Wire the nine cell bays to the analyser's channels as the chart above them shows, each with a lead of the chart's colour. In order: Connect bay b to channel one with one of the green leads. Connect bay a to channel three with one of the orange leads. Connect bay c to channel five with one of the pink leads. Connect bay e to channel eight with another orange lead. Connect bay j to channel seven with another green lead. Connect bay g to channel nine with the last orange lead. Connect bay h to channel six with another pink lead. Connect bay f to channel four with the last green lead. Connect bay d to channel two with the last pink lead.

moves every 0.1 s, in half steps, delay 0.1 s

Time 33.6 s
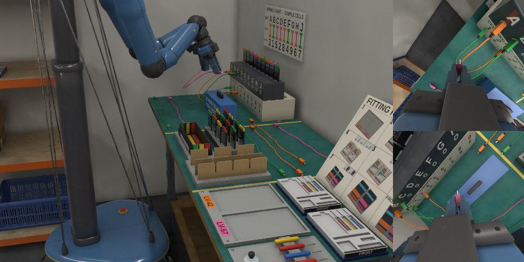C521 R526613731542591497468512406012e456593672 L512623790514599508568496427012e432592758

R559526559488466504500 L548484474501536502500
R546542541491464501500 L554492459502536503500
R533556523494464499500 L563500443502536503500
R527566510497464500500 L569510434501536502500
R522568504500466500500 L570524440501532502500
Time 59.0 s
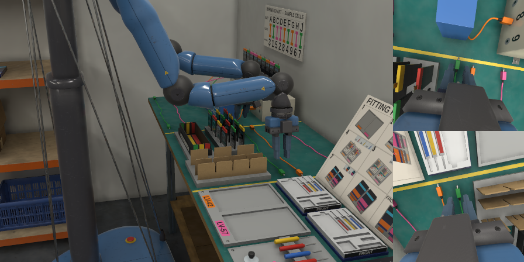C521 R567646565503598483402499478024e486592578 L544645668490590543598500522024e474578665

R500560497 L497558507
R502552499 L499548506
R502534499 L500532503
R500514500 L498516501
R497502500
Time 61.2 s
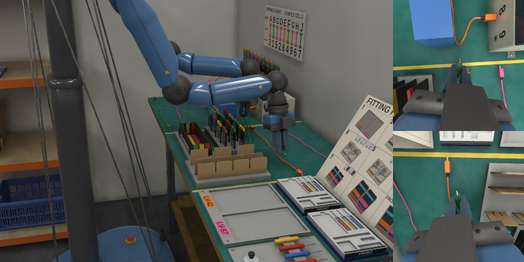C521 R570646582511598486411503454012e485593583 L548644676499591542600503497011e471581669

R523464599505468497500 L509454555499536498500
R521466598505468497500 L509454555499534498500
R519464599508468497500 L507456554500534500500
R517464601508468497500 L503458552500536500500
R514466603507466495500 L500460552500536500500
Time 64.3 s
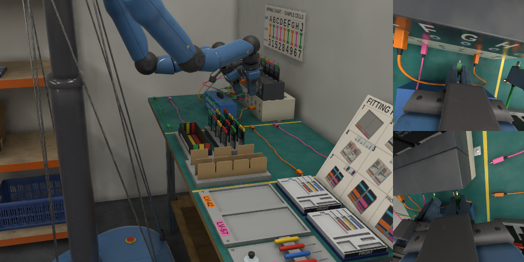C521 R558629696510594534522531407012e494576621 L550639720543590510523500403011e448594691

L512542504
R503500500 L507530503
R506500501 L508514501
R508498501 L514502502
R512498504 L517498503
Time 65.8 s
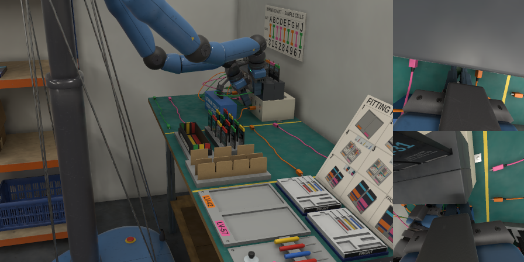C521 R564628697508594533522530407012e500569625 L558649722542590510523500403011e457590694

R497498500 L498500501
hold
R499498498
L500500500
hold
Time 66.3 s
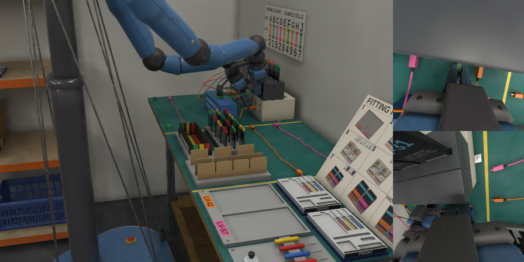C521 R564629697509594533522531407012e499571624 L558649722543590510523500403011e456590693

R499498498500500500512 L500500500500500500512
hold
hold
hold
hold
hold
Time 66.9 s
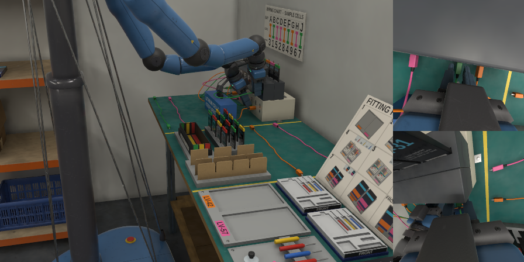C521 R563628697509594533522531407024e499571624 L558649722543590510523500403023e456590693

R497498500 L497498500
R497488495500504500500 L494488499500496500500
R495478489499510498500 L489476498500492500500
R492468469498518497500 L479456495500488500500
R492468447497524495500 L471436491500482500500
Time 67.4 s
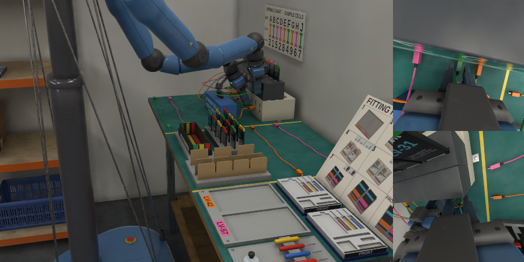C521 R563625695512594532517530406024e497573623 L556645722543590512527500404023e454591693

R498486425494530492500 L467426481498476501500
R506506408491534491500 L467428474497470502500
R510516400490534493500 L474442467497468502500
R512518399491534494500 L484456457495466503500
R510518400490536493500 L491470450493464505500
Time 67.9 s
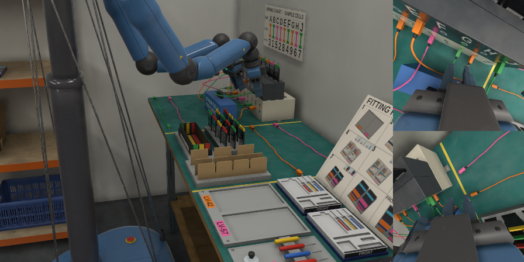C521 R563624672526594520491524403024e488584612 L548627715538590520551498414023e449594689

R509518398488536494500 L495476447492466503500
R510518400488534494500 L496482446494466502500
R512516399488534494500 L496486446494466502500
R512516399489534495500 L497492448493466500500
R514518399489534495500 L501498450491466501500
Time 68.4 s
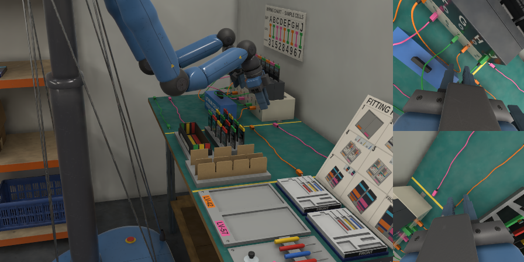C521 R566629644536593501460516410024e481591601 L546622700528592525577494436023e453592684

R516518401488536494500 L505506452491466501500
R518516401487536495500 L508512453493466500500
R518518401488534496500 L509518454491466501500
R518518401488534496500 L509522457491468501500
R519518398488534496500 L512524458493468500500
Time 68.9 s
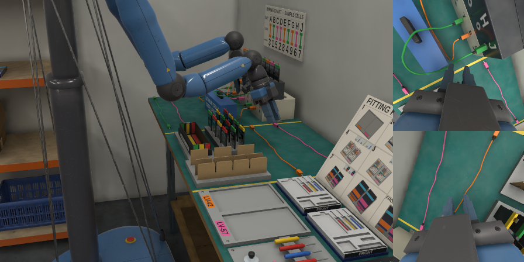C521 R570634616536591479433509427024e479594594 L548625687519595526593491465023e459589679

R522516399488534496500 L514528458493466500500
R522516399489534498500 L516532460491466501500
R523516401487534499500 L517536461490466500500
R523518401487534499500 L518538460492466499500
R523518401487534499500 L518538463492468499500
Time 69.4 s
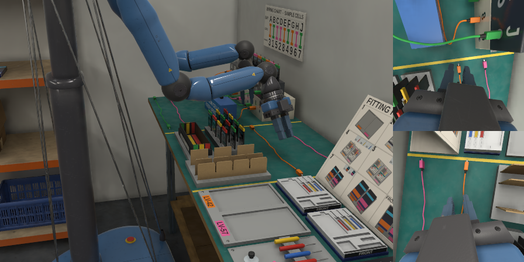C521 R576639588527587458413503452024e483592590 L552634676510597524600490498023e467585675

R522516406487532499500 L517536466490470497500
R519512420490528500500 L515532470493474497500
R513508442493520500500 L509524479496482498500
R509504464496512501500 L506514488496490498500
R504502485 L501506494497494500500
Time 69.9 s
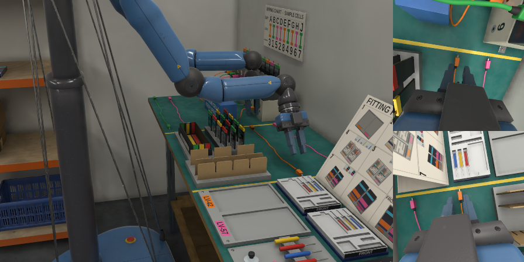C521 R581643567514582445403500475024e494588586 L556643668506598520597490522023e474579671

hold
L500498500
hold
L500500500
R499506498503500500500 L500506500
R499514498506500501500 L500516503
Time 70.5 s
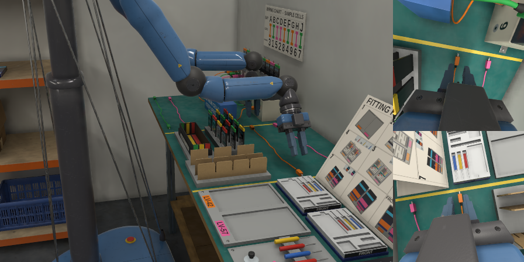C521 R582643565513582444403500476024e495587586 L556643668506598519597490524023e475578671

R498526497512502504500 L500530503
R499536496518502504500 L500542503
R501544494517500503500 L500546503
R498548494512500504500 L501544502
R499538496508500501500 L501532502
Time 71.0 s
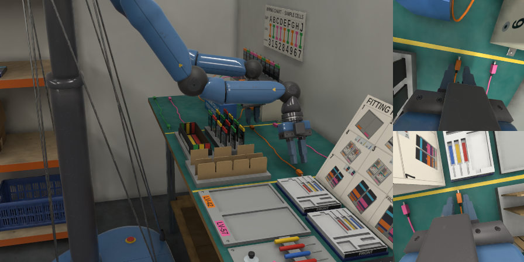C521 R582651564511588454403500477024e497586584 L556653668505598519597490524023e477577671

R500522497 L501518502
R500508500 L500508500
hold
R500500500
R500500500500500500476 L500498500500500500476
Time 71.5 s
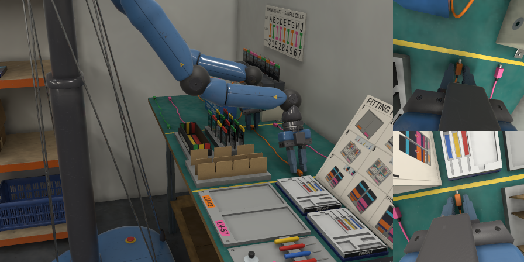C521 R582657564510590457403500477024e498586583 L557658669506598519597490524023e479575671

hold
hold
hold
hold
hold
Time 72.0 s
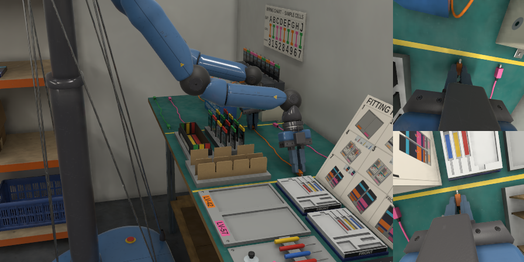C521 R582657564510590457403500477012e498586583 L557658669506598519597490524012e479575671

hold
hold
R498490504500496500500 L499490498500504500500
R497480510502490499500 L499478496500508500500
R495466523504482495500 L499462496500516500500
R493456539505474494500 L500450497503524500500
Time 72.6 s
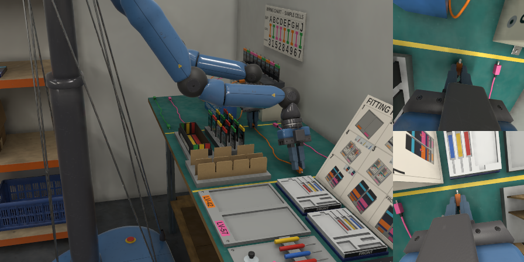C521 R582654565513590459404501472012e496587583 L557654668507598519598490519012e477576671

R494456561506470491500 L497444507504530502500
R498460580509468489500 L497442520502532503500
R499466592512468489500 L498446531502532503500
R497468596512468489500 L496450540505532504500
R497470596512468489500 L496452542507534503500
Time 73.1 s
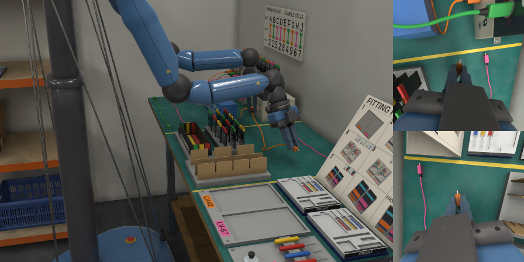C521 R580643585532591473417513446012e484593585 L556639673511598519599491490012e472581673

R495470594515468490500 L494452541504534502500
R493472593515468490500 L494452541504532502500
R490474593515468490500 L496454542506532501500
R488476594515468490500 L496458542506534501500
R481478594513468491500 L495464545504534502500
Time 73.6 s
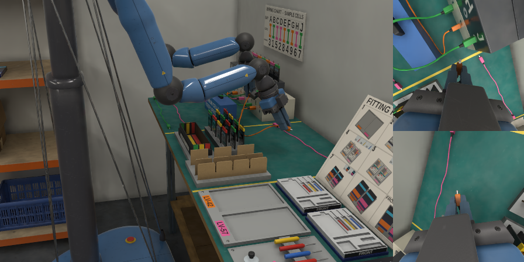C521 R579635612546589497439529426012e477595588 L555626684516597519590494458012e468584678

R477482595513468491500 L495470548502534503500
R472484596516468491500 L494474551502534503500
R467486595516468491500 L494482551502532503500
R461488594517468490500 L494490553501532504500
R457492594517468490500 L493502559499534506500
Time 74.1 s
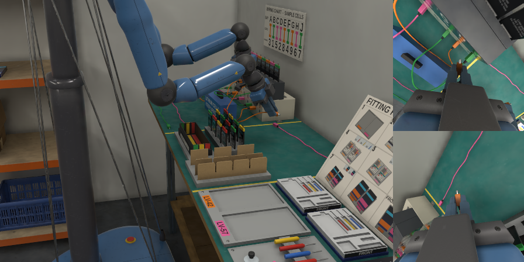C521 R571631638551583524467544416012e471596589 L554619698519597516572497431012e466585684

R453496597517468490500 L493512563499534506500
R452496598519468492500 L496518560499532506500
R451498596518468494500 L495520555499532506500
R461506594517468496500 L497522548501534504500
R476514591513466498500 L498522538501532504500
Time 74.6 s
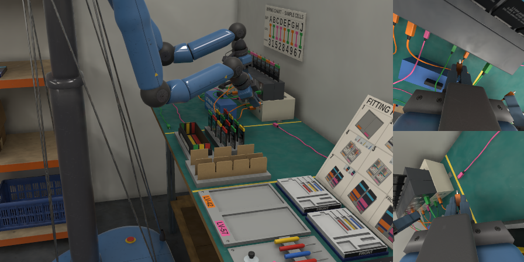C521 R558630665546573551496559419012e466597590 L552623714517598508547499412012e466585692

R492522582510468500500 L501518529500530503500
R504528568506472501500 L502516520500526503500
R508522546503478500500 L502512513501518502500
R504514527501486502500 L500506507500510500500
R503506510500494500500 L498500501500506500500
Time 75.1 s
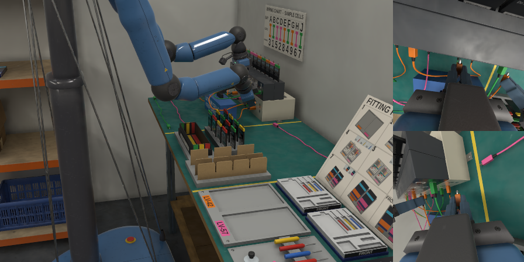C521 R557636684530569566517564425012e474594597 L553628721516599505525500403012e467584696

hold
hold
hold
hold
R500500500
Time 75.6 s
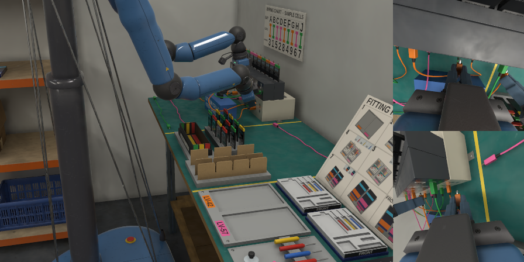C521 R557636685530569566518564425012e476594598 L552628721516599504523500403012e467584696

hold
hold
R499506506
R502514513
R506526525
R507536534500498503500 L503500500
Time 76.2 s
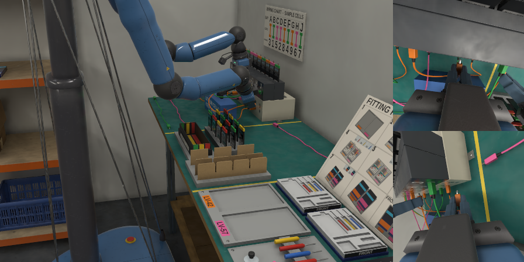C521 R558638686530569566518564425012e476593599 L552628721516599504523500403012e467584696

R504540534
R502534530
R499526523 L502498499
R499516516 L502498499499500498500
R506510508 L503498500
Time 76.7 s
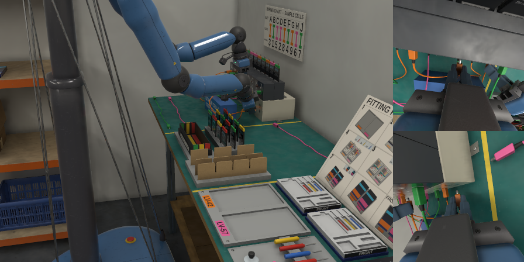C521 R559648695528569566518564425012e482589606 L553628721516599504523500403012e468583696

R513502505 L507500503
R518498504 L514500502
R520500503 L518500504
R521500505 L521498505
R522500504 L521498505
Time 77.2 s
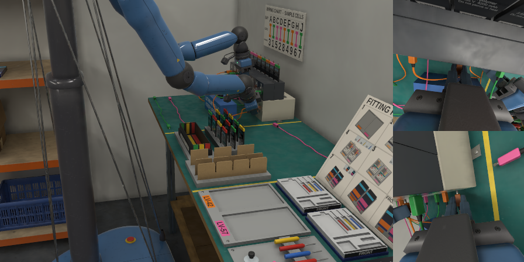C521 R562649697528569566518564425012e486587609 L556628721517599504523500403012e470581697

R523500505 L522498507
R525500507 L525498507
R523500505 L525498507
hold
R511500502 L512498504
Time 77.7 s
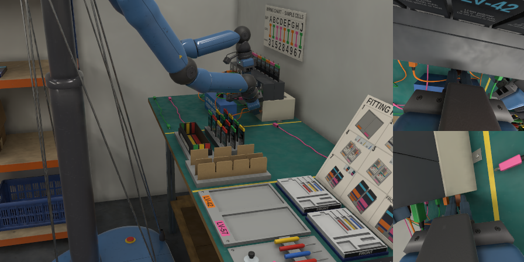C521 R564649697527570566518564425012e489584611 L558628722515599503523500403012e473579698

R506500501 L504498502
R502500499 L500498500
R497500500 L497498500
R496500498 L494498499
hold
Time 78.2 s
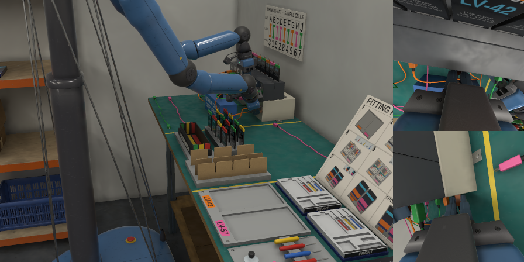C521 R564649697528569566518564425012e488586610 L558628722517599504523500403012e472580698

hold
R498500497500500500512 L496498498501500502512
hold
hold
hold
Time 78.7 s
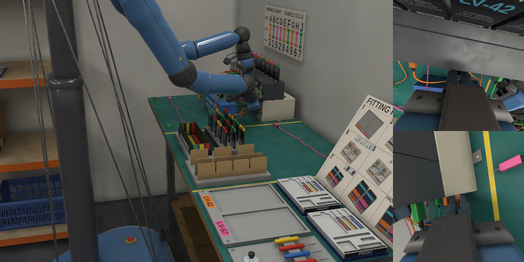C521 R564649697528569567518565426012e487586609 L558628722517598504523500403012e471580697

hold
hold
R499496498 L500494500
R497490490500504500500 L497484500499494498500
R495482472500508500500 L492472496499488498500
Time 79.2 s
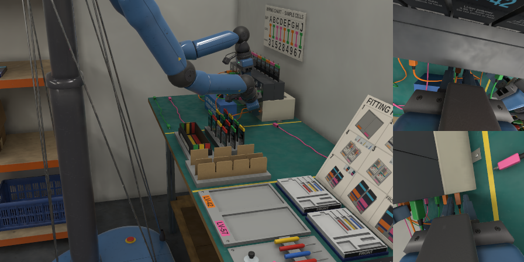C521 R563649696528569567518564426024e487586609 L557628722517599504523500403024e471581697

R489468449499510498500 L485460486496480498500
R489456432499516498500 L485456476496472498500
R497452419497520500500 L489466466496466498500
R509454413494524499500 L492476461495464496500
R527458410492530499500 L497482458497464495500
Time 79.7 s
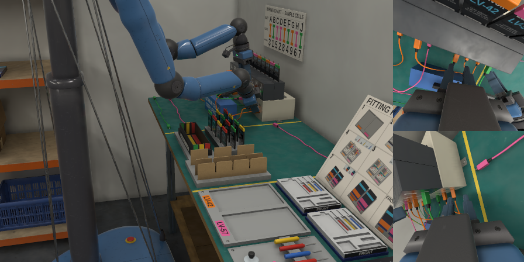C521 R561639682537570561509563423024e476594598 L554618717518598505544497410024e469582695

R543464408489532498500 L500486458497464495500
R552466407487534499500 L503488459497464495500
R552466407487534502500 L507486461497464495500
R552468407487534502500 L511488460497464495500
R553468406486534500500 L517488461497466495500
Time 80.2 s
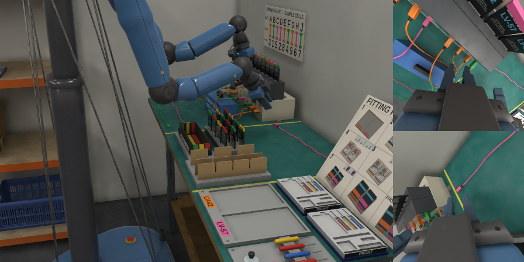C521 R572629656552575541485555418024e473596592 L554614706520598509572491431024e468584689

R555468407487534502500 L521490463497466495500
R556472409487534502500 L522492465497464495500
R556474409485534503500 L526492464497464495500
R554474410486534505500 L527490466497464495500
R555474412487534506500 L529492465498464497500
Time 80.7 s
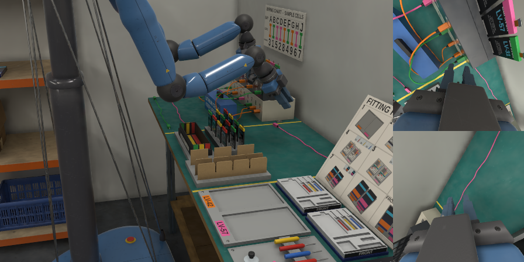C521 R587621631559579513458544421024e480593592 L560611695521597513590486460024e472581684

R555474412487534506500 L532492465498464497500
R554476413487534506500 L533494467497464495500
R554478413487534506500 L533494467498464494500
R554478413487534506500 L533492467498464494500
R554478413489534508500 L536492467498464494500
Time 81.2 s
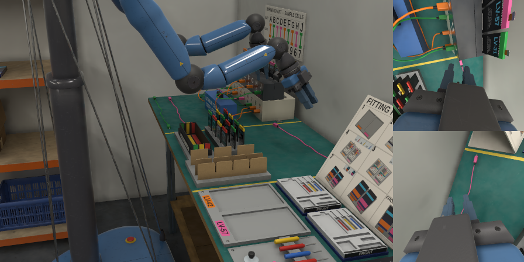C521 R602614606554583485432533435024e496586593 L569610686519596518598481494024e480574679

R554478413490534510500 L537494469499464496500
R552478417490532510500 L536494467499466496500
R549482424491528509500 L534494469499468496500
R541484437493524507500 L529494475499474496500
R526486457495516503500 L518496485499482496500
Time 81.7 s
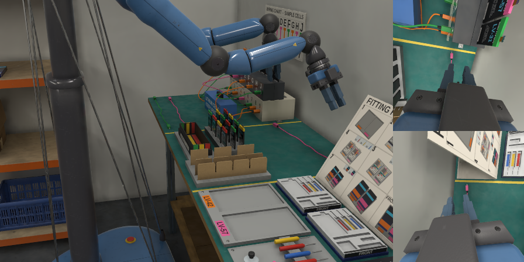C521 R616609583538585462412520457024e516570591 L579608677516596523594477526024e490562673

R512492479498510501500 L509498491500490497500
R503496490
hold
hold
hold
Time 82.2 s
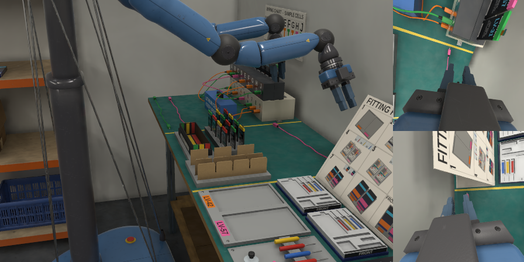C521 R620608576533584458408517464024e522563590 L582608674516595525591476535024e493558671

R501502502 L500502500
R500510500e501508502 L500510500e500510500
R500520500e500524500 L500522500e500524500
R498534501e500538500 L500534500e500536500
R500544500e500540500 L500544500e500540500
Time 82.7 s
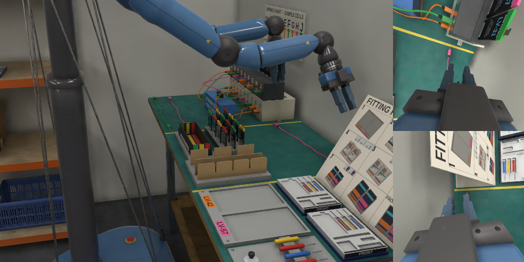C521 R620610576533584458408518464024e522565590 L582611674516596525591476535024e493560671

R500548500e500540500 L500548500e500540500
R500546500e500538500 L500546500e500540500
R500538500e500538500 L500538500e500538500
R498536501e500538500 L500536500e500538500
R498538501e500538500 L500536500e500540500
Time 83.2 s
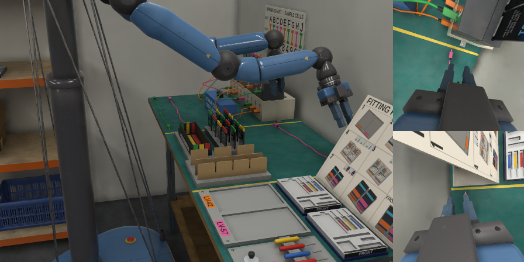C521 R620623576533584458408518464024e522576590 L582623674516596525591476535024e493571671

R500538500e500540500 L498538501e500540500
R500536500e500540500 L500538500e500540500
R499538498e500540500 L500538500e500540500
R499540498e500540500 L499538498e500540500
R500538500e500538500 L497538500e500540500
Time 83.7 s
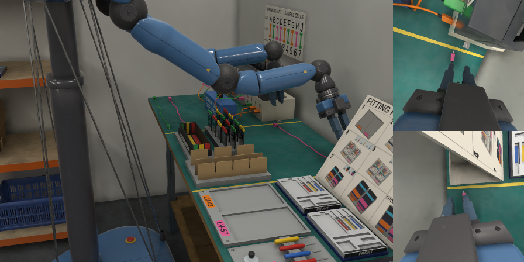C521 R620634576533584458408518464024e522587590 L582634675516596525591476535024e493582671

R498536501e501538502 L500536500e500540500
R498530501e501538502 L500530500e500538500
R500520500e500532500 L500518500e500532500
hold
hold
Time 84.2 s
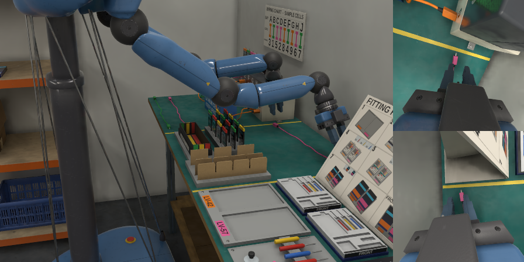C521 R620643576533584458408517464024e522598590 L582643674516596525591476535024e493593671

hold
L497502500
hold
R500504500 L500504500
R499514498 L501516502
